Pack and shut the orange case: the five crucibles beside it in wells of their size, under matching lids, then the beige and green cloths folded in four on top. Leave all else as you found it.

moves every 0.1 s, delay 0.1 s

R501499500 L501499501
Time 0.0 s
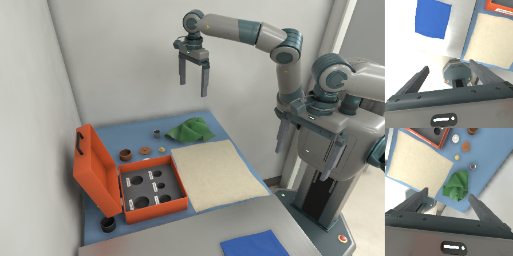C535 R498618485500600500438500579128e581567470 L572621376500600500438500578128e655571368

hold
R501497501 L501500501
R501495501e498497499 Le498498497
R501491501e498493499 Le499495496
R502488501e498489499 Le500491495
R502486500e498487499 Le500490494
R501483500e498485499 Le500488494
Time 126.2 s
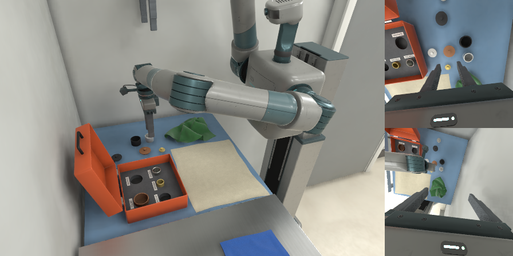C535 R454562512500600500462500592128e537508499 L452662470501600499469501595053e496576397

L487517549
L490522537
L493525526
L496522514
L499518507
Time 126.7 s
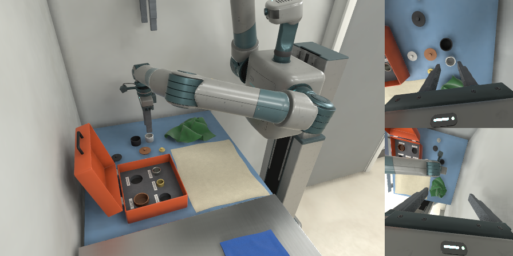C535 R454562512500600500462500592128e537508499 L448669487500600500469500595053e492583415

hold
L501505500500500500500
hold
hold
hold
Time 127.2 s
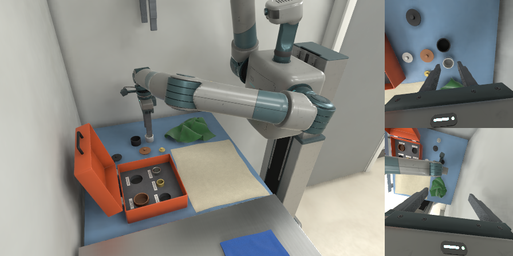C535 R454562512500600500462500592128e537508499 L447673488500600500469500595053e491586417

hold
hold
L502499499
L502499498
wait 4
L501501500
L501504500
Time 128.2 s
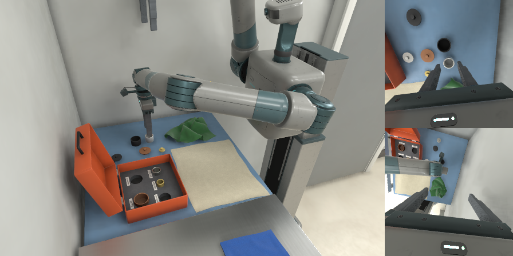C535 R454562512500600500462500592128e537508499 L447673487500600500469500595053e491586417

L502509500
L502513499
L502516499
L501516500
L501515500
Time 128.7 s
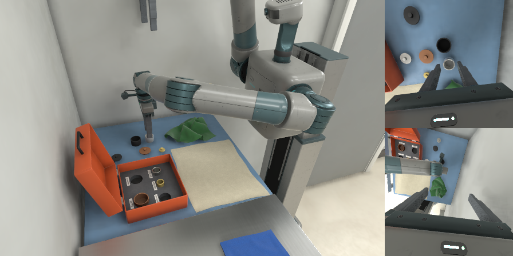C535 R454562512500600500462500592128e537508499 L447677487500600500469500595053e490588417

L501513500
L501510499
L501506499
L501503499
hold
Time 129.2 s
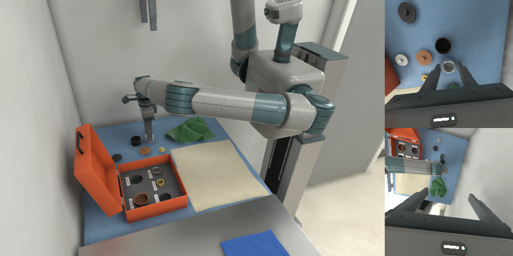C535 R454562512500600500462500592128e537508499 L447682487500600500469500595053e490592417

hold
hold
L502499500500500500496
hold
L502499500500500500496
hold
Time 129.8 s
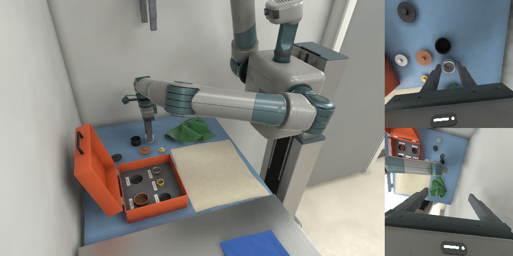C535 R454562512500600500462500592128e537508499 L447682487500600500469500595049e490592417

L501499499500500500496
hold
L501499499500500501496
hold
L501499500500500500496
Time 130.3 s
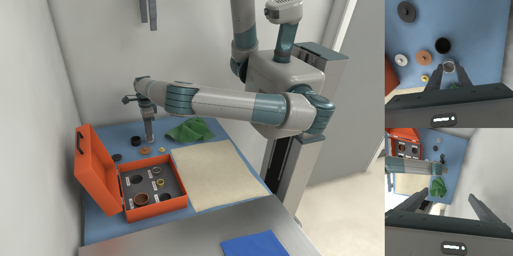C535 R454562512500600500462500592128e537508499 L448682487500600500469500595039e490592417

hold
L501499500
hold
hold
L502494499
L502488499
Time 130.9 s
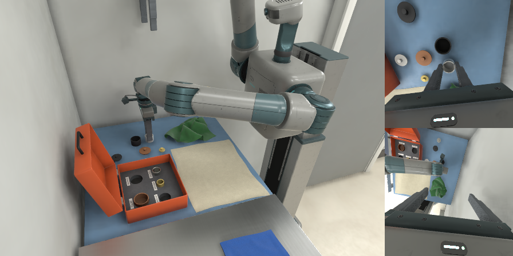C535 R454562512500600500462500592128e537508499 L447682487500600500470500595039e490592418

L502478498e503484498
L502469496e504480496
L504461490
L507458482
L510457470
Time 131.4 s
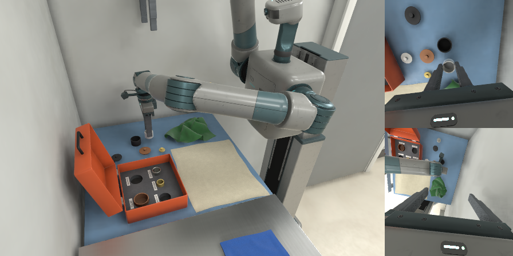C535 R454562512500600500462500592128e537508499 L448675486500600500469500595039e491586416

L513459459
L517466450
L519473443
L520482438e520484441
L521489435e522488440
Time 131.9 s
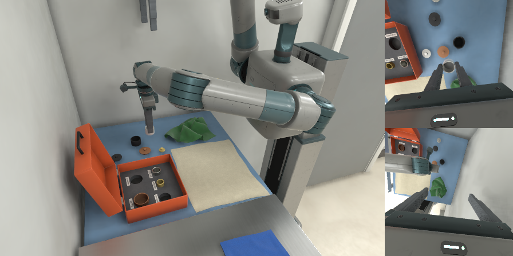C535 R454562512500600500462500592128e537508499 L452660471500600500469500595039e496576400

L521495434e524493440
L521498433e526496441
L521499433
L522499433
L522499433
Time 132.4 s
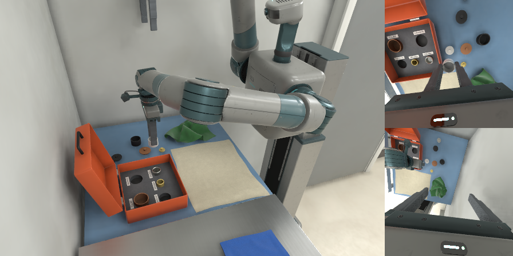C535 R454562512500600500462500592128e537508499 L459658446500600500470500595039e505572376

L522499433
L521499433e539503447
L521500433e540503451
L521501435e541504454
L520504439e539508458
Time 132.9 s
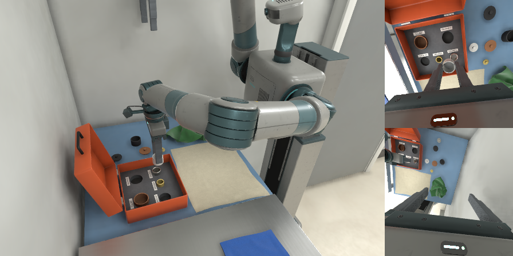C535 R454562512500600500462500592128e537508499 L467658420500600501470500595039e519573355

L518510447e533512465
L515517455e527515471
L511524467e518516479
L508528478
L504528488
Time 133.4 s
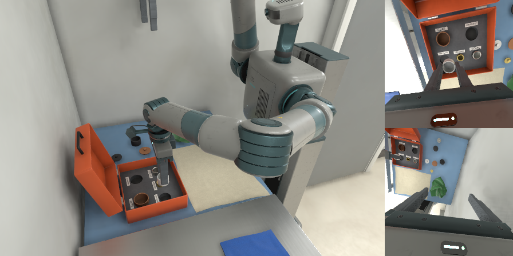C535 R454562511500600500462500592128e537509499 L473663399500600500469500595039e532577341

L503527495
L502523498
L501518500
L501513501500500501500
L501508502
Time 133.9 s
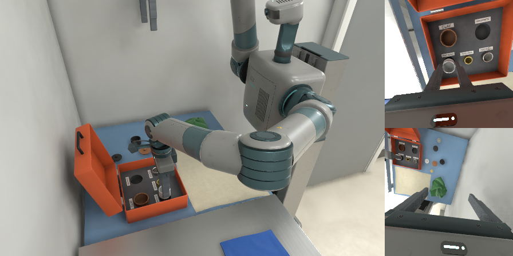C535 R454562512500600500462500592128e537508499 L474673396501600500469500595039e532583339

L501504502
L501502501
hold
hold
hold
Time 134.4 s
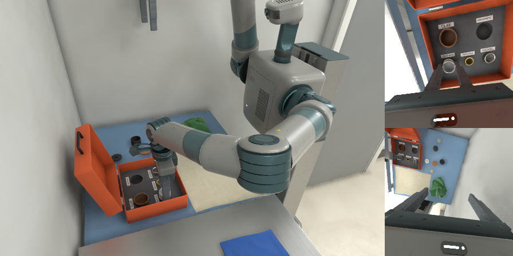C535 R454562512500600500462500592128e537508499 L474675396500600500469500595039e532584338

hold
hold
L500499502
L500499503
hold
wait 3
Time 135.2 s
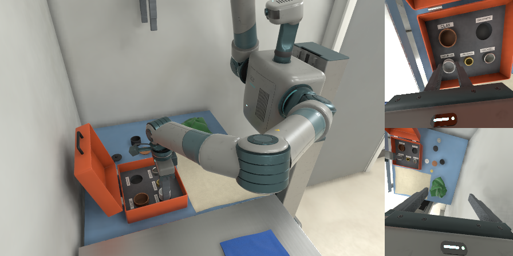C535 R454562512500600500462500592128e537508499 L474675396500600500469500595039e532585339

hold
L500500501
L500502501
L500504501
L501506501
L501507501
L501508501
L501508501
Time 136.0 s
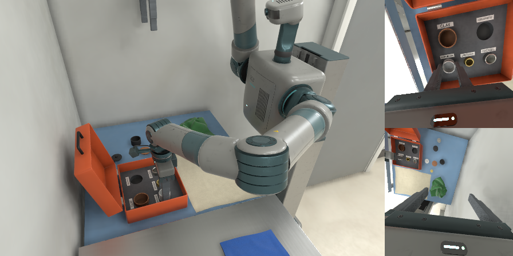C535 R454562512500600500462500592128e537508499 L474677396500600500469500595039e531586339

L501507501
L501505501
L501503501
hold
hold
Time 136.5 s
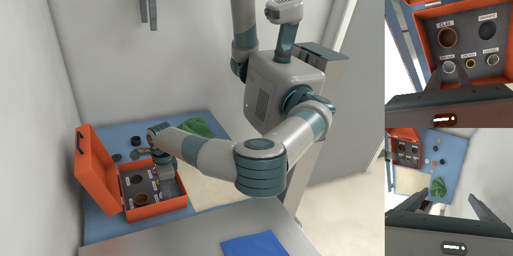C535 R454562512500600500462500592128e537508499 L474680396500600500469500595039e531587338

hold
L500500501500500500509
hold
L501500501500500500510
L501499501500500500503
L501499501500500500497
hold
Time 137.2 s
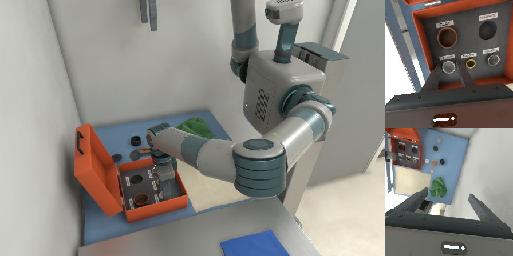C535 R454562512500600500462500592128e537508499 L474681396500600500469500595049e531588339

L501498501500500500505
L500496501
L500491501
L500482501e501488502
L500471502
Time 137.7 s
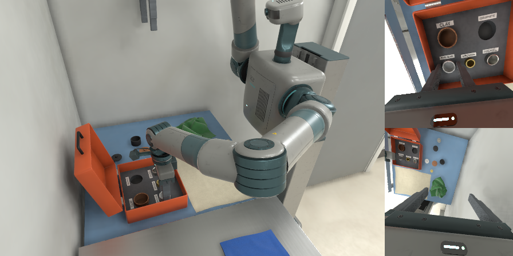C535 R454562512500600500462500592128e537508499 L474679396500600500469500595047e531587339

L499460504
L496456512
L491457522
L484464535
L478473548e467483536
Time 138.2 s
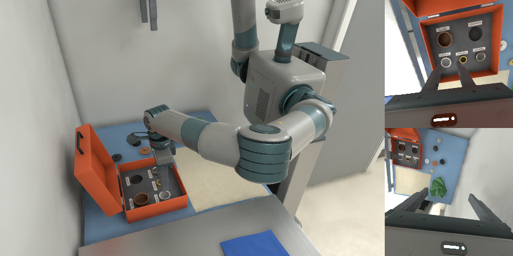C535 R454562511500600500462500592128e537508499 L472665400500600500469500595047e531580340

L473482557500500500503e459487545
L471491562
L470496565
L470500566
L470501566500500501503e459503557
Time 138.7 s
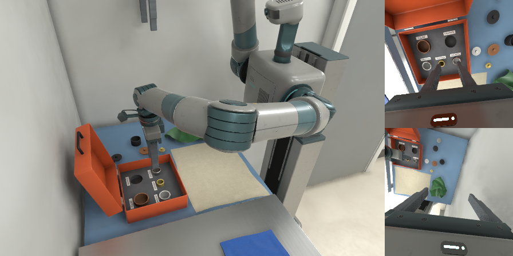C535 R454562512500600500462500592128e537508499 L461660422501600500469500595050e517575356

L470502565e461504560
L469501566e464505562
L469502566e467509562
L469502566500500501504e470511564
L469502565e473513565
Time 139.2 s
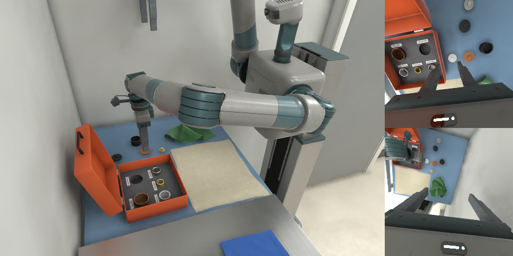C535 R454562512500600500462500592128e538508499 L449661447500600500469501595057e502576379

L470502564e476514567
L471504563e479516568
L473508558e483518565
L475514552501500501500
L480519542
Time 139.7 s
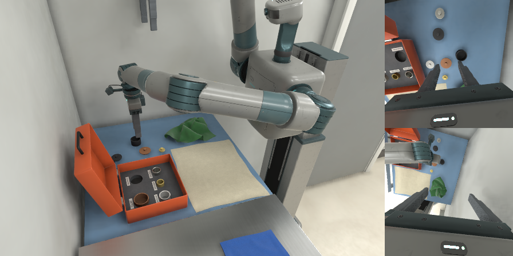C535 R454562512500600500462500592128e538508499 L438663471501600499469501595057e493581405

L485525531
L491524520
L495521510
L498514504
hold
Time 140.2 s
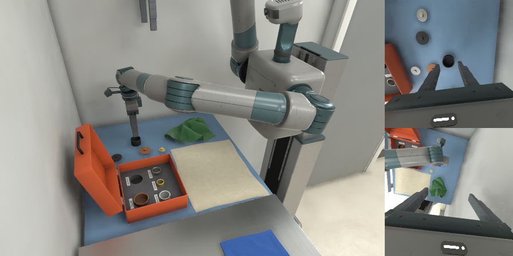C535 R454562512500600500462500592128e538508499 L433671482500600500469500595057e490589420

hold
L501501499
hold
hold
hold
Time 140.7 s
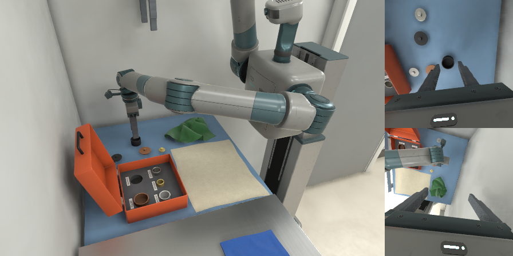C535 R454562512500600500462500592128e538508499 L433673482500600500469500595057e490591420

hold
hold
L502498498
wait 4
L502501499
L502504499
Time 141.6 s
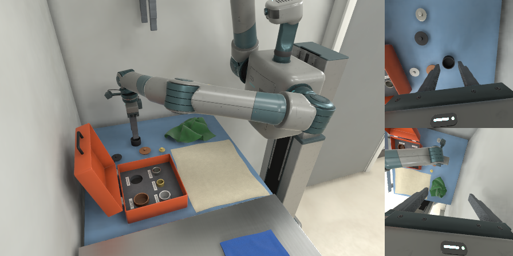C535 R454562512500600500462500592128e537508499 L433673481500600500469500595057e490591420

L502509499
L501513499
L501516499
L501517499
L501515499
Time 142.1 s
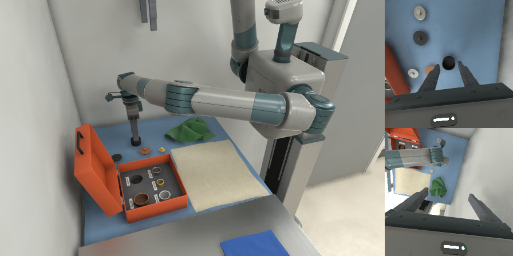C535 R454562512500600500462500592128e537508499 L433677481500600500469500595057e490593419

L501513500
L501509500
L502507500
hold
hold
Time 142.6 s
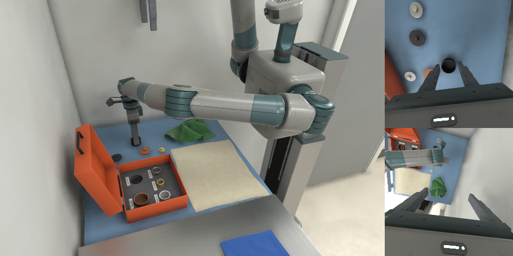C535 R454562512500600500462500592128e538508499 L433682481500600500469500595057e489596420

hold
L501499499
hold
hold
L501499500500500500496
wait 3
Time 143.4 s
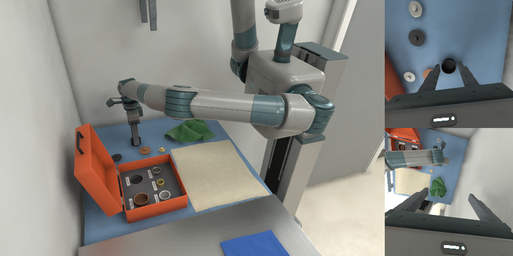C535 R454562512500600500462500592128e538508499 L433682481500600500469500595057e489596420

L501499499500500500496
hold
L501499499500500500496
hold
L502499500500500500496
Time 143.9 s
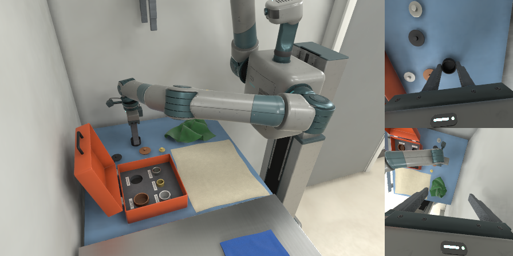C535 R454562512500600500462500592128e538508499 L433682481500600500469500595045e489596420

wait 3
L501499499
hold
hold
L501494499
L501488499
L501477498
L502468497
L504460490
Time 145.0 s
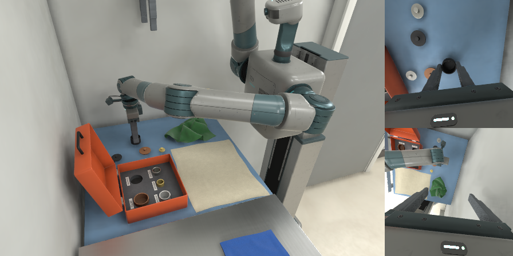C535 R454562512500600500462500592128e537508499 L433679481500600500469500595045e489595420

L506456482
L508456469
L510458457e510470460
L512466447
L514474440
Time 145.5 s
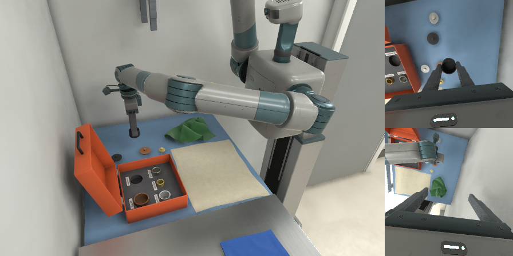C535 R454562512500600500462500592128e537508499 L435663471500600500469500595045e492585411

L515484435
L515491433
L515495431
L515498430e522497444
L515500431e523499447
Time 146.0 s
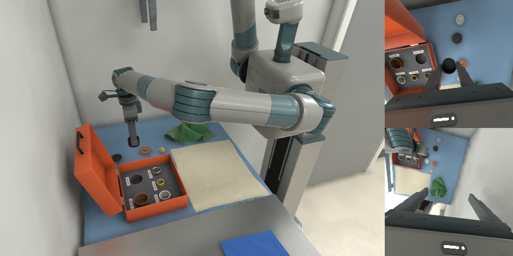C535 R454562512500600500462500592128e537508499 L439658446500600500469500595045e498579388

L514503435e524500451
L513509442
L511516451
L508523464
L506528475
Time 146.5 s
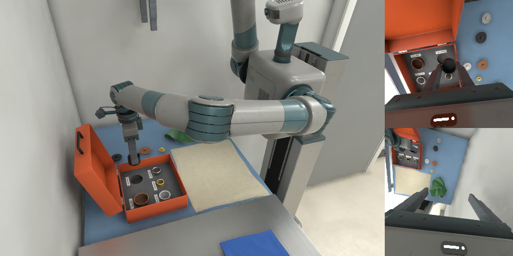C535 R454562512500600500462500592128e538508499 L444661423500600501469500595045e507579369

L504529486
L502528493
L501524498
L501519500
L501513501
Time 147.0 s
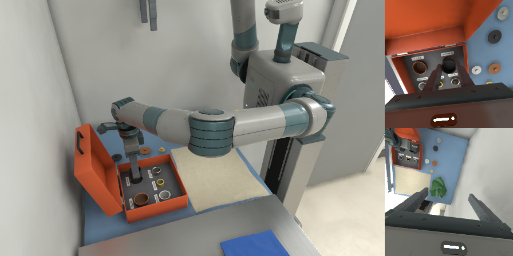C535 R454562512500600500462500592128e537508499 L444672418501600500469500595045e508585364

L501509501
hold
L501502500
hold
hold
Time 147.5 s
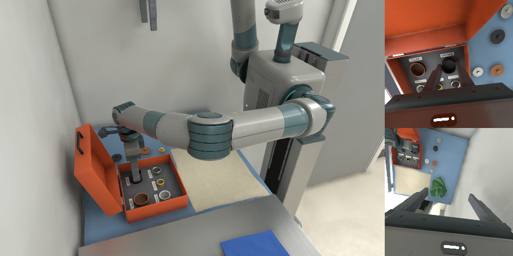C535 R454562512500600500462500592128e538508499 L444675418500600500469500595045e507587364

hold
hold
hold
L501499501
L501499502
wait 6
L500500500
L500501500
L500503500
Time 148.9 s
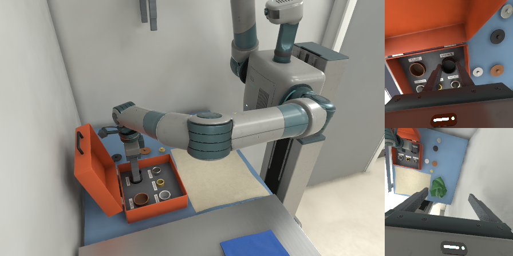C535 R454562512500600500462500592128e538508499 L444675418500600500469500595045e507588364

L501504500
L501505500
L501506501
L501508501
L501508501
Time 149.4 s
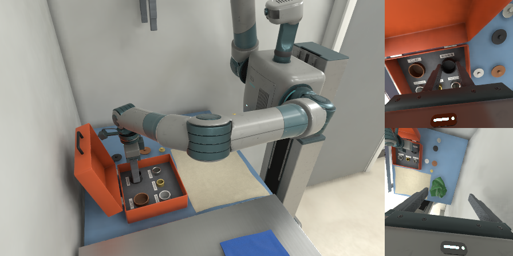C535 R454562512500600500462500592128e538508499 L444677418500600500469500595045e507589364

L501508500
L501506500
hold
hold
hold
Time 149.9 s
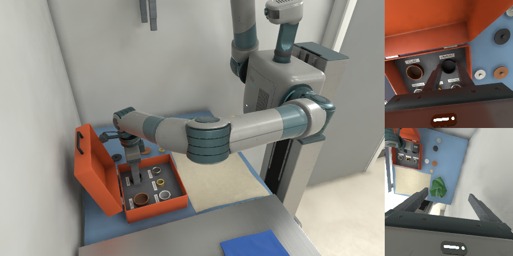C535 R454562512500600500462500592128e538508499 L444680418500600500469500595045e507591364

L501499501500500500509
hold
L501499501500500500510
L501499501500500500503
L501499500500500500496
hold
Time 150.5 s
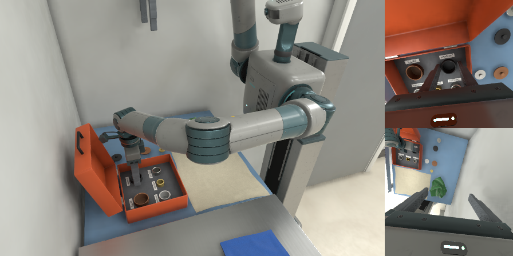C535 R454562512500600500462500592128e538508499 L444681418500600500469500595048e506591364

hold
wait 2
L501498501
L501495501500500501503
L501487501
L500477501e501485503
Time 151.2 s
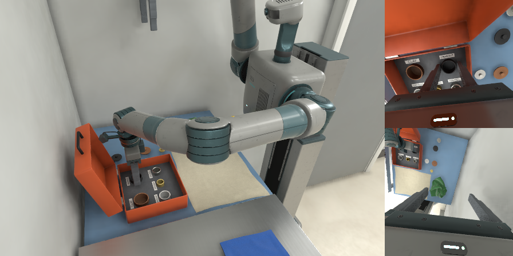C535 R454562512500600500462500592128e538508499 L444680418500600500469500595054e507591364

L500466502e502479504
L499458506500500500496e500477508
L496457516
L492461528499500500496
L486470542
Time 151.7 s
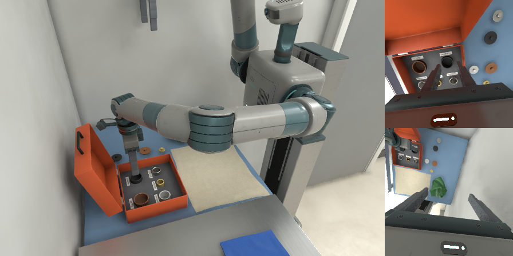C535 R454562512500600500462500592128e538508499 L443667420500600500469500595045e508583366

L479480553499500501496
L474490560499500502500
L471497562499500503496
L469503558499500504500
L467507552499500504496e478512559
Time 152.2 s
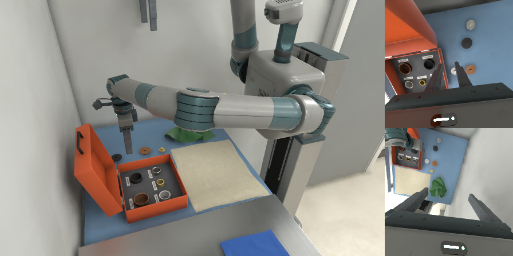C535 R454562512500600500462500592128e537508499 L435661441498600499469501595038e499581383

L466513539
L466519528500500502496
L467524516
L471527508500500501497
L478528503
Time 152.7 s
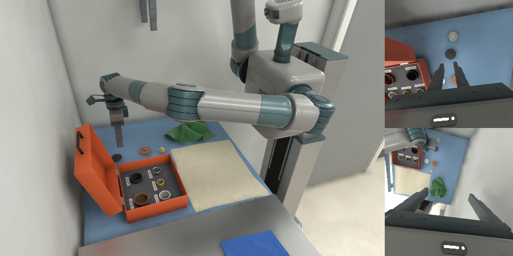C535 R454562512500600500462500592128e538508499 L422667454496600498469501595026e492587403

L485528501
L492523500
L497517499
L500510499
L501505499500500501500
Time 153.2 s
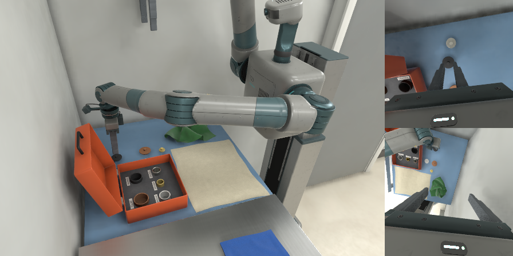C535 R454562512500600500462500592128e538508499 L416677455496600498469501595027e490596410

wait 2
L501499500
hold
L501499500
L501502500
L501505500
L501510499
